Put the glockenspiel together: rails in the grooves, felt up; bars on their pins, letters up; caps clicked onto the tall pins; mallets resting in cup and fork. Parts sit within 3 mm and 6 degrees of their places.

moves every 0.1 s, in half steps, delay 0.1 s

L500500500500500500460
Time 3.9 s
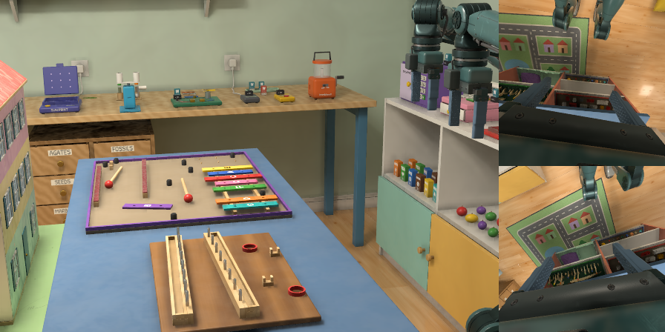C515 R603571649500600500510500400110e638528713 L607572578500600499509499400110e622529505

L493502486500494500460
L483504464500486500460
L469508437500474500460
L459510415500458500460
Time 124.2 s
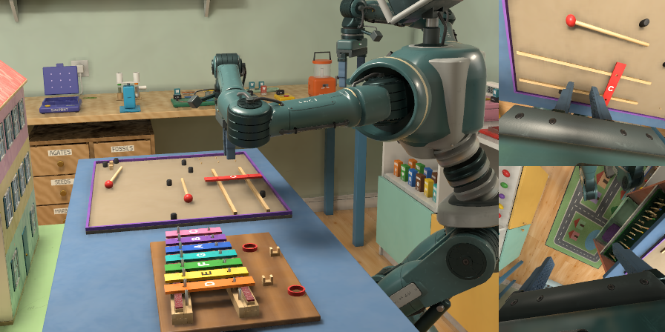C515 R572571740501600500447500415110e640528769 L486601649500600500480500598031e496565580

L502510584e483480572
L502516559
L501524534
L499522515
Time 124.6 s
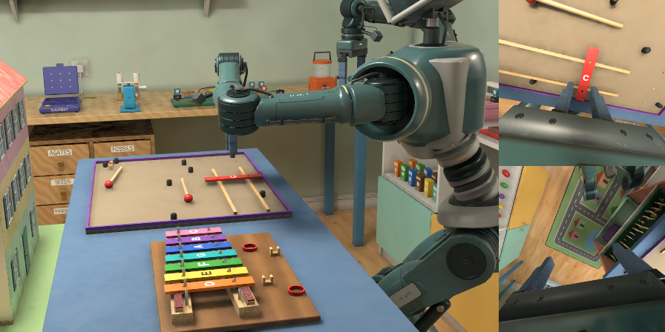C515 R573571740501600500447500415110e640529769 L487604665500600500480500598031e493563592

hold
hold
hold
L500500500
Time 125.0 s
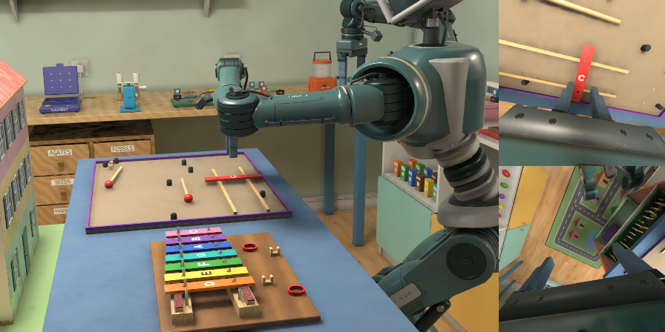C515 R572571740501600500447500415110e640528769 L486606666500600500480500598031e493564592

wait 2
L500524500498500501507
L500548500499500503500
L500560500
L502558499
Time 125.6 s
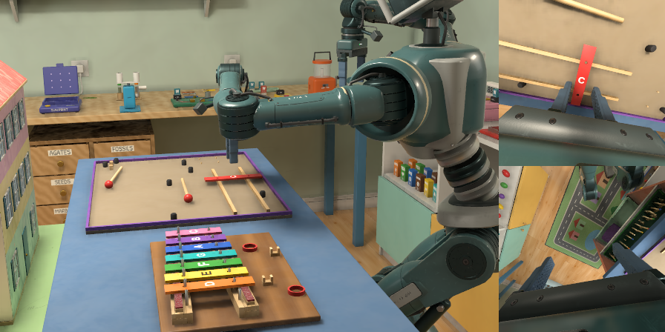C515 R572571740501600500447500415110e640528769 L486612666499600500480500598038e493567592

L502548499
L500532500
L500516500
L500506500
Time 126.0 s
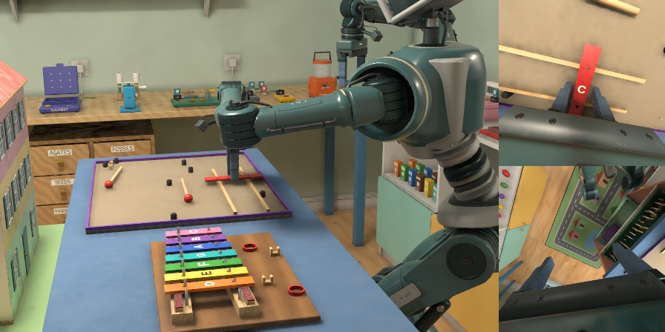C515 R572571740501600500447500415110e640528769 L487621666499600500480500598038e494570591

hold
hold
hold
L500500500498500501462
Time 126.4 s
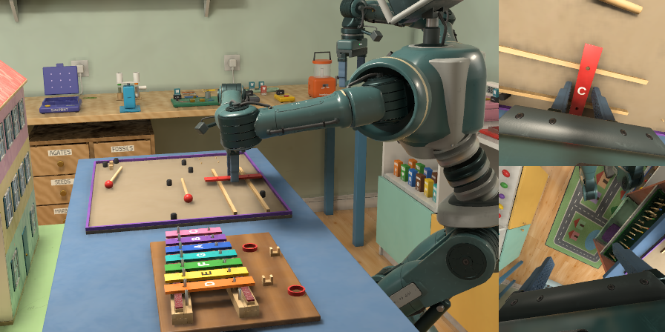C515 R573571740501600500447500415110e640528769 L487622666499600500480500598038e494571591

hold
hold
hold
hold
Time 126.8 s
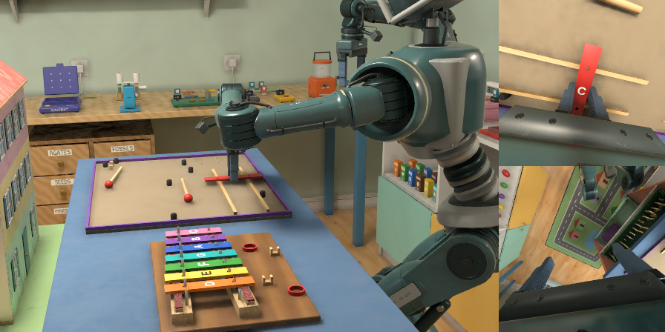C515 R573571740501600500447500415110e640528769 L487622666499600499480501598025e494571592

hold
L500484500
L500460500
L500434487
L500414464
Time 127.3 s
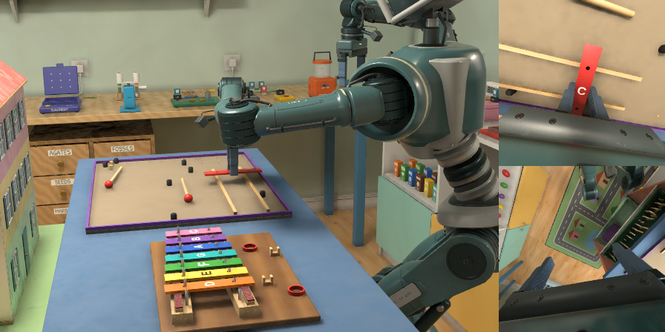C515 R572571740501600500447500415110e640528769 L487614665499600499480501598025e493567591

L500420432
L498450399
L498478378
L497492370
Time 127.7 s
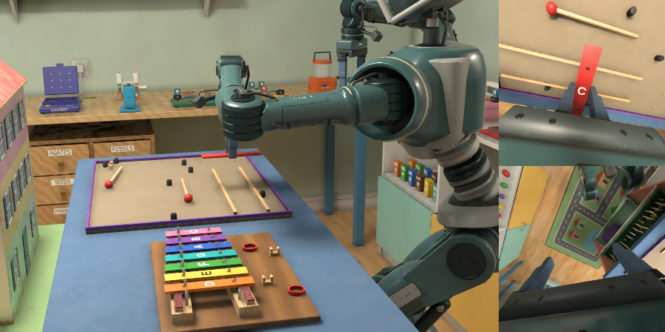C515 R572571740501600500447500415110e640529769 L486602646498600499480500598025e498563573

L499498369
L498502367500500500500
L499502369
L499500369
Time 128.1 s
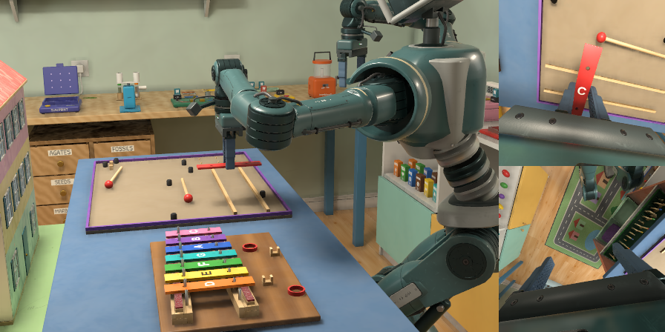C515 R572571740501600500447500415110e640529769 L486602617498600500480500598025e514561548

L499500369499502498500
L497500370
L497500370500500500500
L499500369e595486452
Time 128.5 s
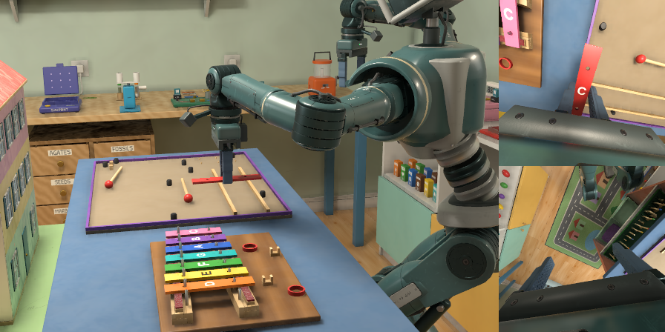C515 R572571740501600500447500415110e640529769 L486602593499600500481500598025e530557536

L499500369e589492463
L497500370e579494472
L497502370e567494481
L499500369
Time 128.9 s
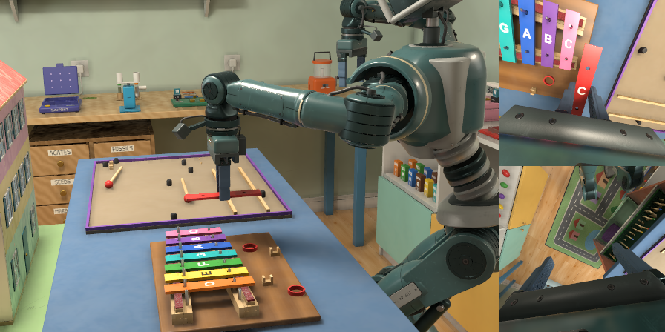C515 R572571740500600500447500415110e640528769 L486602564499600500481500598025e549555527

L499500369
L499500369
L497500372e520498497
L497500370e510504499
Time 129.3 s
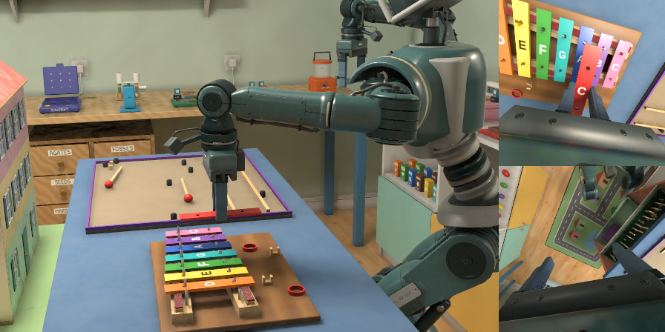C515 R573571740501600500447500415110e640528769 L486602536500600500480500598025e559553525

L497500370e494504500
L497500370e482498502
L497502376e474498505
L496504387e464504506
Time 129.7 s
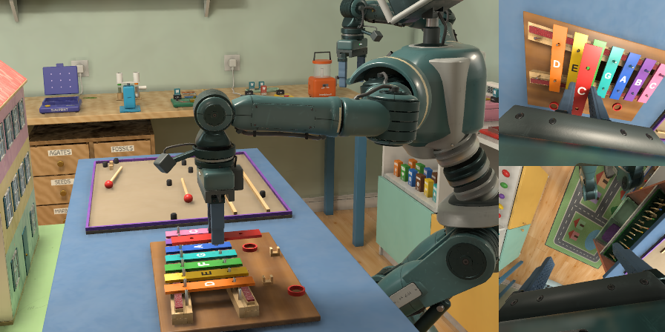C515 R573571740501600500447500415110e640528769 L485602508500600500480500598025e559554525

L495508402
L495516419
L497524444
L496528472
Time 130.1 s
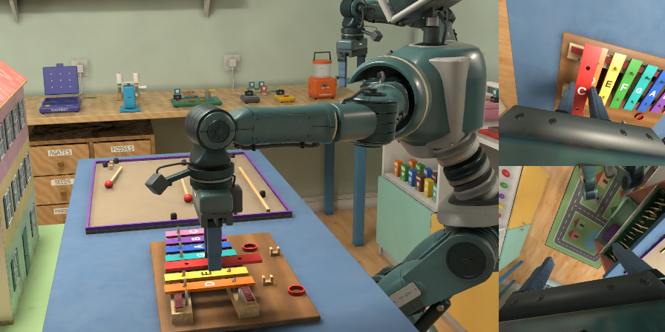C515 R572571740500600500447500415110e640528769 L485604488500600500480500598025e550554527

L497522491
L496510499
L498502501
hold
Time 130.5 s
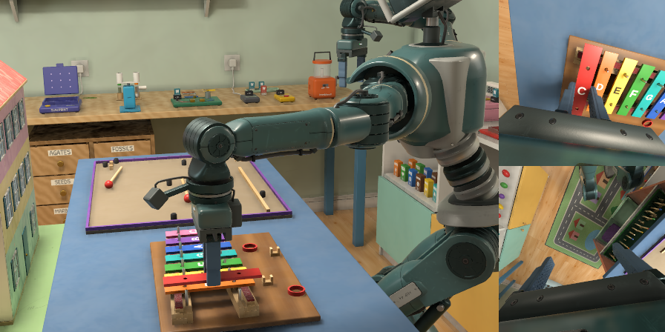C515 R573571740501600500447500415110e640528769 L485608486500600500481500598025e548555528

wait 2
L500506500
L500512500498500501500
L498514501
L498510501
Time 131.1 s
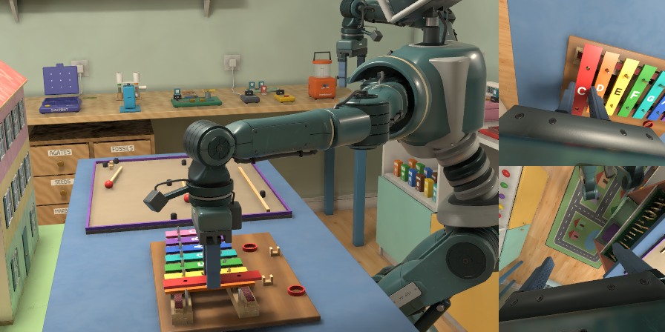C515 R572571740501600500447500415110e640528769 L485610486500600499481501598025e548556527

L498508501
L500508500
L500510500
L500510500
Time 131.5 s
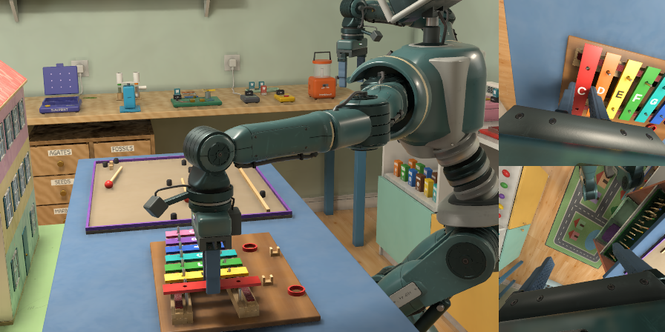C515 R572571740501600500447500415110e640528769 L485612486500600499481501598025e548556527

L500514500
L500518500
L500518500
L500522500
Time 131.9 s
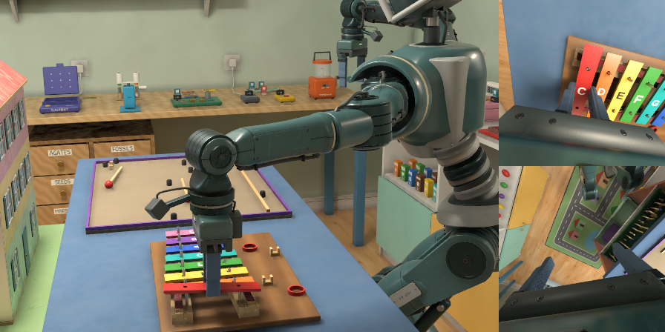C515 R573571740500600500447500415110e640528769 L485613486499600499481501598025e548556527

L500526500
L500528500
hold
hold
L503510501503500490500
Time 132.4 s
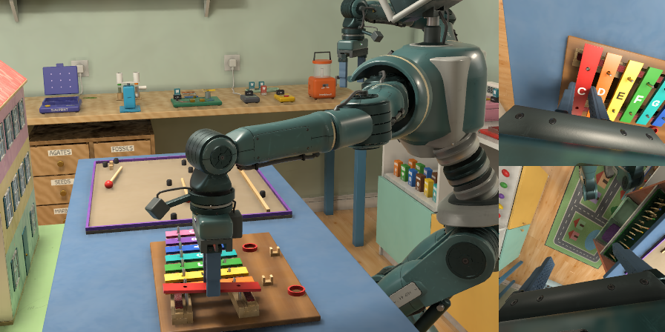C515 R573572740500600500447500415110e640528769 L485613486498600498481501598025e548556527

L503494501504500486500
L500474500503500490500
L498466501
L500482500
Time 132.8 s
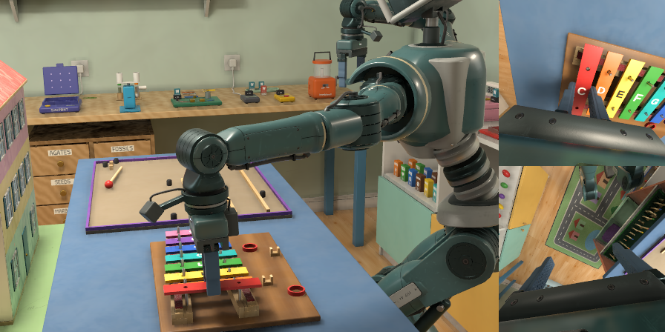C515 R573571740501600500447500415110e640528769 L485610486505600500481501598025e544555529

L500496500501500497500
hold
L498500501500500500500
hold
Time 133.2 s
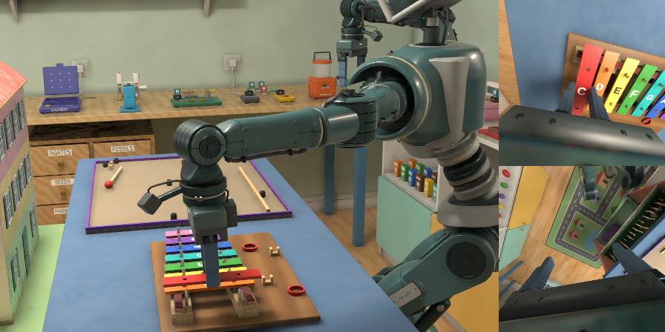C515 R572571740501600500447500415110e640528769 L485609486506600501481500598025e543555529

hold
L502504499
L502510499497500499500
L502512499
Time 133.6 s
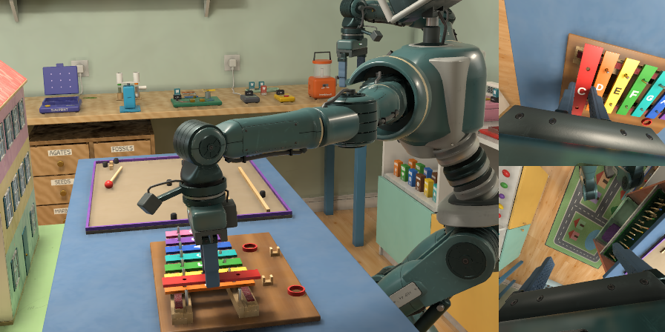C515 R572571740501600500447500415110e640528769 L485609486506600501481501598025e543555529

L500510500
L500508500
L500510500
L500510500
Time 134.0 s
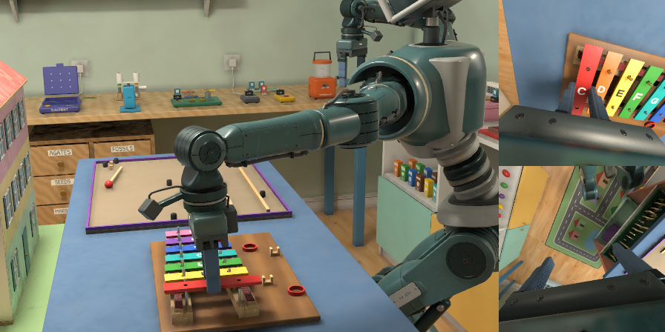C515 R572571740501600500447500415110e640528769 L485612486506600500481501598025e543556529

L500510500
L500510500
L500510500
L498510501
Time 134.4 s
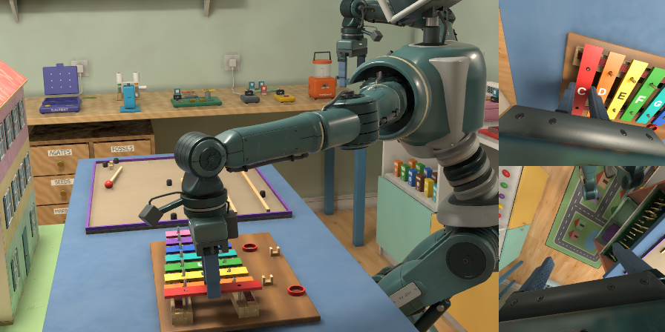C515 R572571740501600500447500415110e640528769 L485614486506600500481502598025e543556529

L500510500
L500510500
L500506500
hold
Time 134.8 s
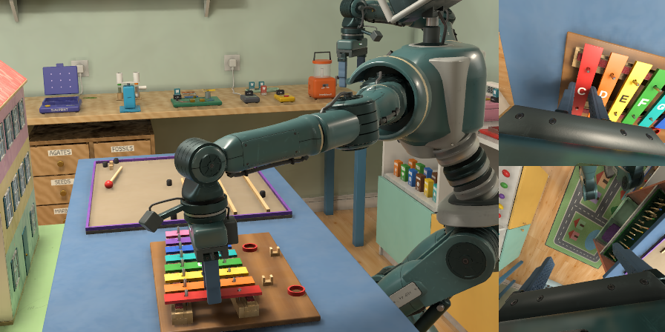C515 R572571740501600500447500415110e640528769 L485616486506600500481502598025e543556529

L500502500
hold
L500500500
L500500500500500500510
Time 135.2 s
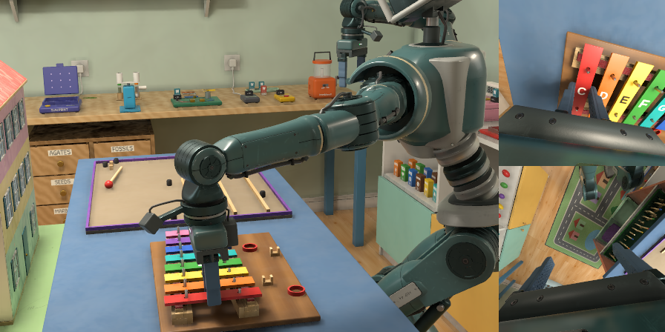C515 R573571740501600500447500415110e640528769 L485616486506600500481501598025e543556529

L500500500500500500506
L500496500
L500474500e502502499
L499448503
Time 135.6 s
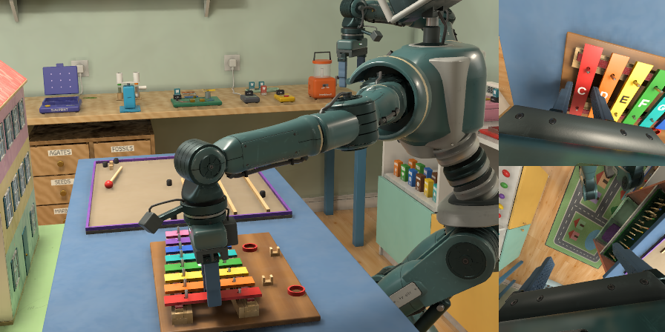C515 R572571740501600500447500415110e640528769 L485616486507600500481502598035e543556529

L488426519500498500500
L475416538500496500500
L454436567501494502500
L434464591501492502500
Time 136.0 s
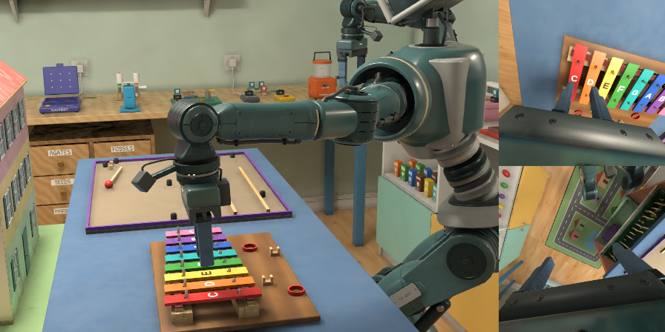C515 R573571740501600500447500415110e640528769 L480599494505600500478501598031e542554530

L426488602501490502500
L425498607501488502500
L425500607501486502500
L424500605501486502500
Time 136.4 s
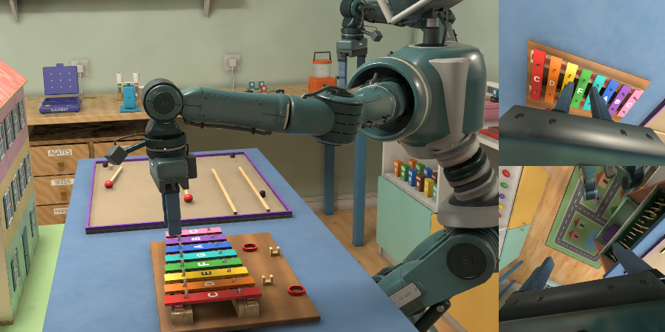C515 R573571740501600500447500415110e640528769 L466597513504600500471501596031e536554532

L424500605501488502500
L426500604501488502500
L426500604501488504500e435516550
Re499496498 L426500604499488504500e436506559
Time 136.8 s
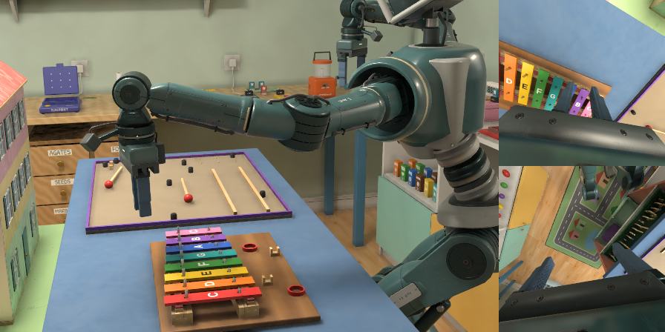C515 R572571740501600500447500415110e640528769 L447597538502600501461500592031e519559543

L430498597499490503500
L437498588499492503500
L449500573501494502500
L459500559
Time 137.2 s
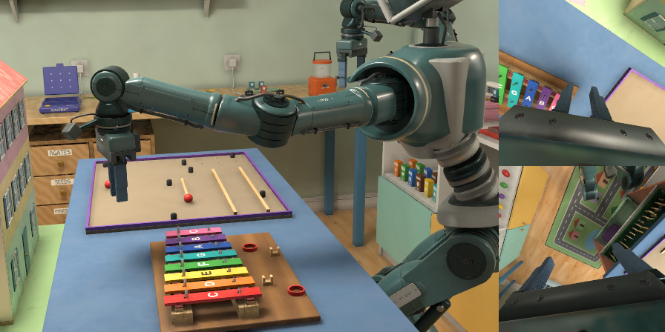C515 R572571740501600500447500415110e640528769 L434597557500600500455500589031e507560557

L468500543500498500500
L477500531
L489500517
hold
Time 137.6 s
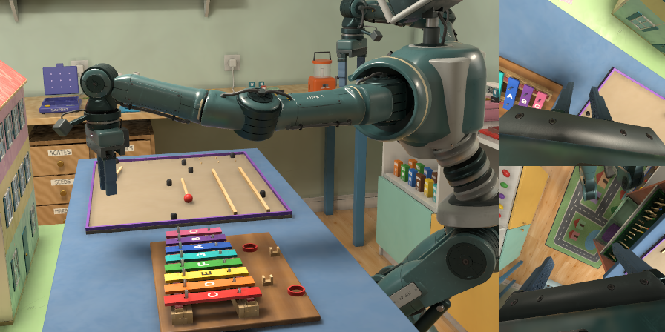C515 R572571740501600500447500415110e640528769 L429597564501600500454500589031e502559564

hold
hold
hold
B502499499
B507495497
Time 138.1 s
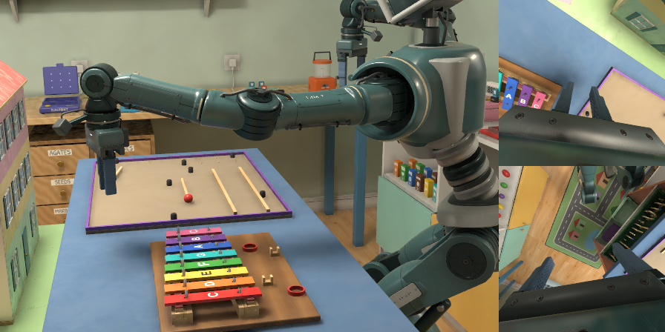C515 R573571740501600500447500415110e640528769 L429597564500600500454500589031e502559565

B514490493
B521484489
B528479485
B534475482
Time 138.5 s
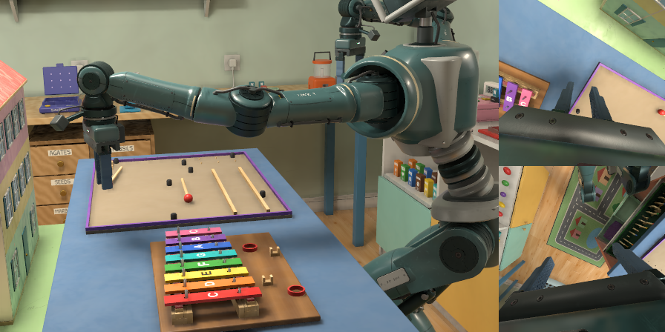C515 R572571751500600500444500417110e640528778 L423597580500600500457500590031e496559578

B539471480
B543468478
B546465476
B549463474
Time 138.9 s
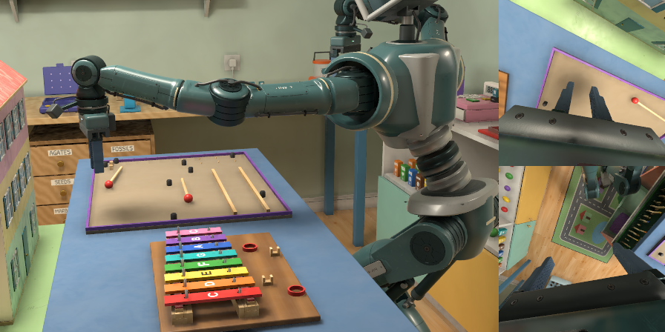C515 R571571771500600500439500420110e641528792 L413597609500600500462500592031e487559599

B551462473
B551462473
B550462474
B549464474
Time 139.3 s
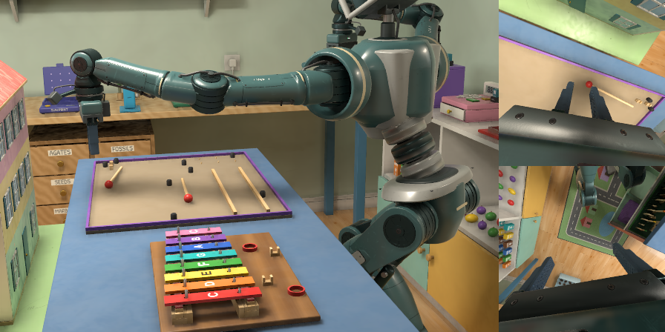C515 R572571803501600500432500426110e644528820 L400597656500600500470500595031e472559643

B546466475
B542468478
B538471480
B533476483
